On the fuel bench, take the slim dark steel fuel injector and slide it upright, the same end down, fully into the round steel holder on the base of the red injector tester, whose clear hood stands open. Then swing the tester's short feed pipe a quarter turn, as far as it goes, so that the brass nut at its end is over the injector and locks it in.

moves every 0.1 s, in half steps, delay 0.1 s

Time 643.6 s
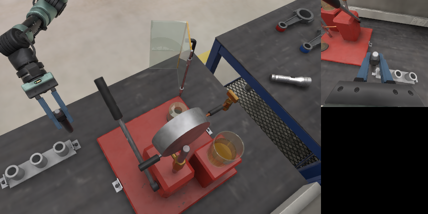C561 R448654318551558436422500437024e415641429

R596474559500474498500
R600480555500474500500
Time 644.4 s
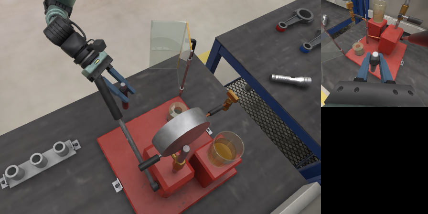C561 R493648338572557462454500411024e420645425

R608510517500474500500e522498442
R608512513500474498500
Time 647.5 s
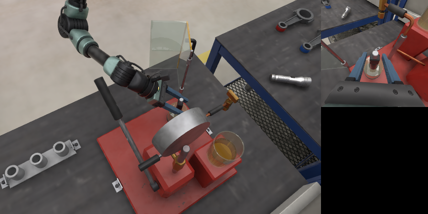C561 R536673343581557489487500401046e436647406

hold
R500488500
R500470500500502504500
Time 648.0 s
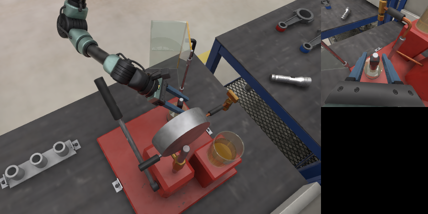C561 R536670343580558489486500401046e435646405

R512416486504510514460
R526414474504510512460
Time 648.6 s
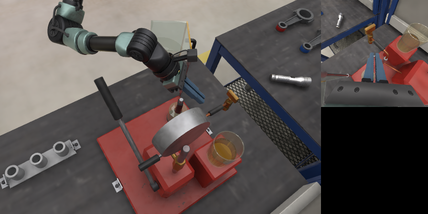C561 R546645334571568483477500403000e440629381

R558502452
R538526466
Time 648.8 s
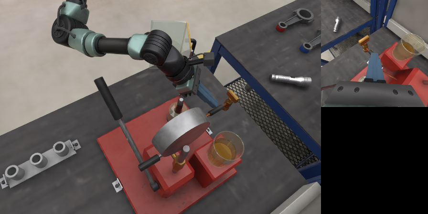C561 R553642328571569483477500403000e447624375

R520538480498500498500
R506536492
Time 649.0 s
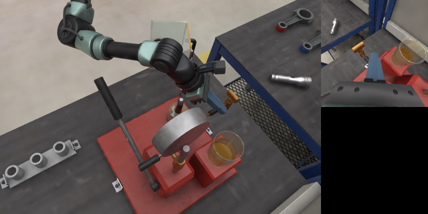C561 R558644325571569483477500403000e452622373

R500526498
hold
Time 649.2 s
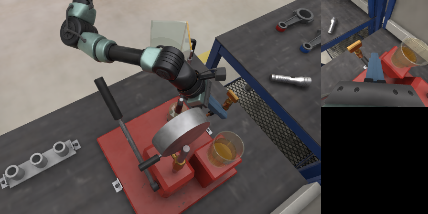C561 R559648324571568483477500403000e453624373

hold
hold
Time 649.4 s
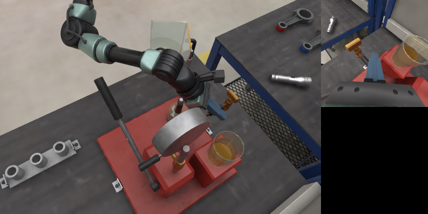C561 R559649324571568483477500403000e453625374

R496504506
R494506512500498500500
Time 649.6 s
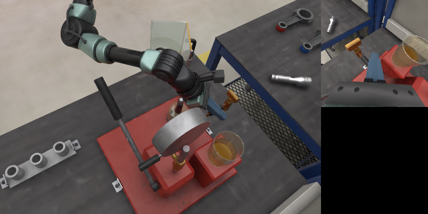C561 R559649324571568483477500403000e452625374

R490506518
R490502524500496500500
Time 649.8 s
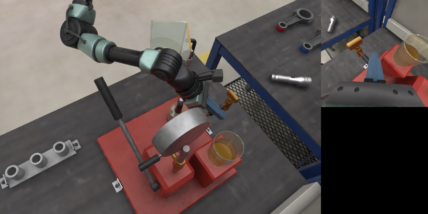C561 R559650325571568483477500403000e452625375

R484502526500494500500
R480504528502492500500
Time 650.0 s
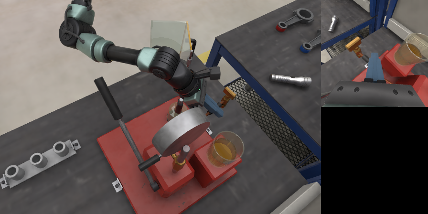C561 R557650327572568484478500402000e450627376

R478504524502492502500
R476504522500492502500
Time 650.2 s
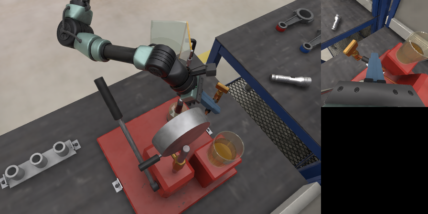C561 R555650330572568486481500402000e448628377

R472504518500492500500
R470504514502492500500
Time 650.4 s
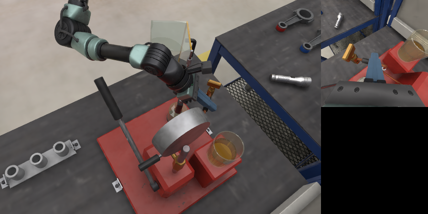C561 R552650332572568488484499401000e445629378

R470502508502492502500
R470502504500492502500
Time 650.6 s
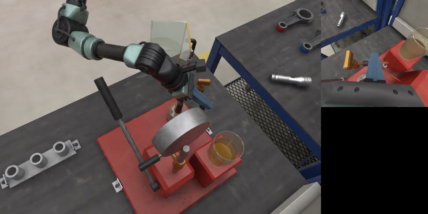C561 R549650333573567490486500401000e443629380

R474504500500494502500
R478504498
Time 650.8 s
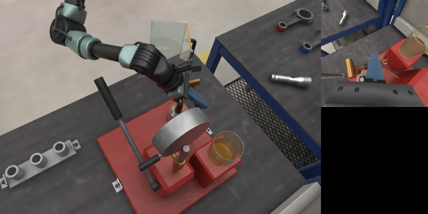C561 R546650333573568492489500401000e441629380

R484504498
hold
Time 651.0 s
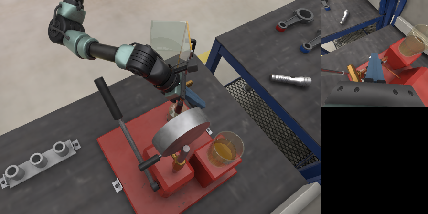C561 R545650333573568493491500400000e440629381

hold
R496490502
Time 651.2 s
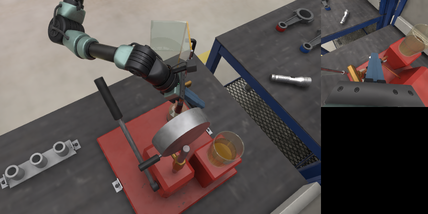C561 R545650333573568493491499400000e440629381

R502472504
R504446506e504482484
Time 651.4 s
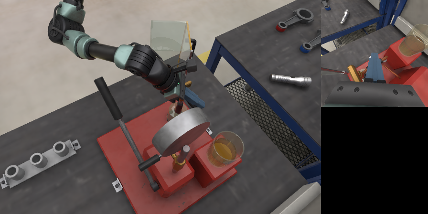C561 R544649334573568493491500400000e440629381

R500430512500500500540
R486422514500500500540
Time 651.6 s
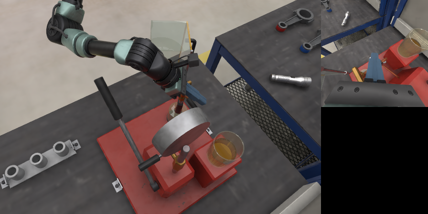C561 R545644334573568493491500400000e440627379

R470422516500500500540
R460434514500500500540
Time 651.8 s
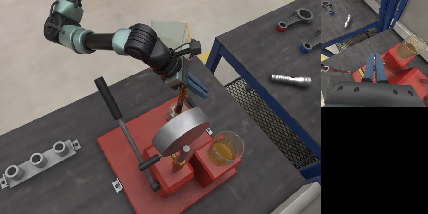C561 R543635336573568493490500400012e439624377

R460448512500500500540
R470464508502500500539
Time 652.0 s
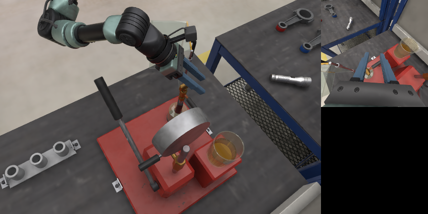C561 R539627338573568492490499400041e436621376

R478478506
R488490502
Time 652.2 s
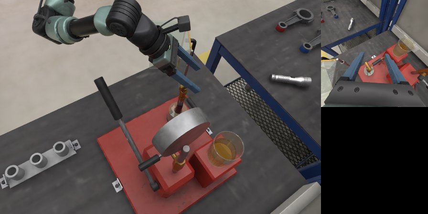C561 R535623339573568493490500401070e434619376

hold
hold
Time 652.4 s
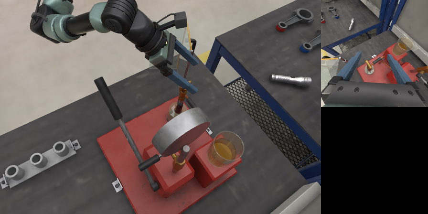C561 R534622339573568493490500400080e433619376

hold
hold
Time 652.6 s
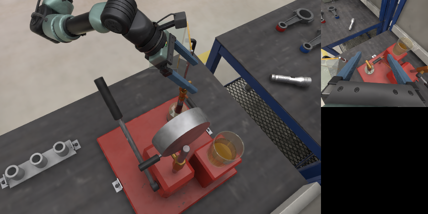C561 R534622339573568493490500400080e433619376

hold
hold
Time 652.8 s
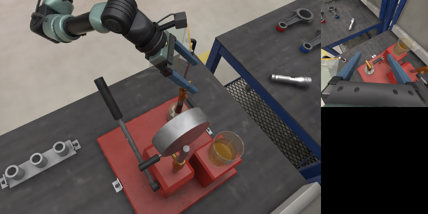C561 R534622339573568493490500400080e433619376

hold
hold
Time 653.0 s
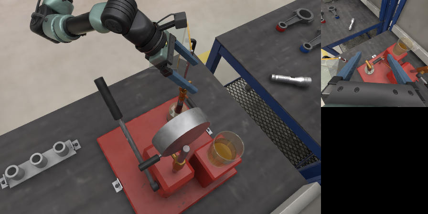C561 R534622339573568493490500400080e433619376

hold
hold
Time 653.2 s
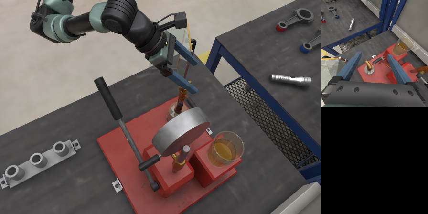C561 R534622339573568493490500400080e433619376

done
